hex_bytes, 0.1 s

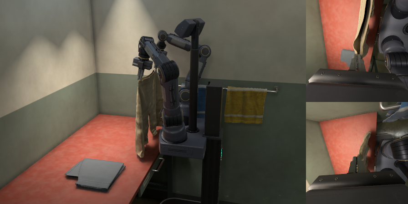R 13 436 2110, -22 97 7, 93 23 -28, 2. L -88 438 1767, -22 97 6, 93 23 -28, 2. Base. Camera 1768, -1 32 95, 100 2 0

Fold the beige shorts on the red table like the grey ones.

7FF7E98987BE7FD801FDC8037ED8987CD7FD800FD0800800800
